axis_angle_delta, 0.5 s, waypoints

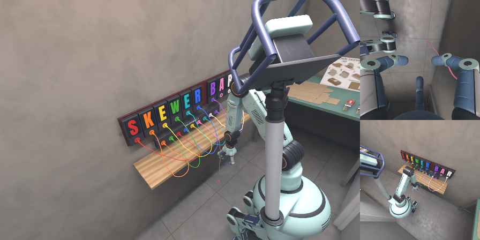R 294 -33 713, 9 -2 -100, 89 -45 9, 53, tips 0 -35 136, 30 17 136, -30 17 136. Base. Camera -203 681 1661, 68 -47 -56, -62 -78 -10

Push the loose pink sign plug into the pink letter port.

position: -5.1 -2.8 -10.5; rotation: 0.04 0.66 0.75 14.8; gripper: 5.3; thumb: 0.0 0.0 0.0; index: 0.1 0.0 0.1; middle: 0.0 0.0 0.0
base: 0.0 0.0 0.0
